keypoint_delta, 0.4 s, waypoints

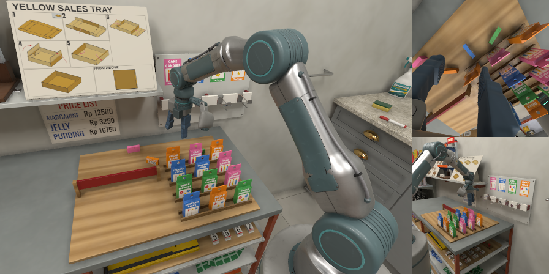R -53 533 782, 1 100 4, 82 2 -57, 68. Base. Camera 1507, 4 57 82, 100 -7 0

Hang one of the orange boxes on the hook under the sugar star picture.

R492505485527500522445500458 B500500500
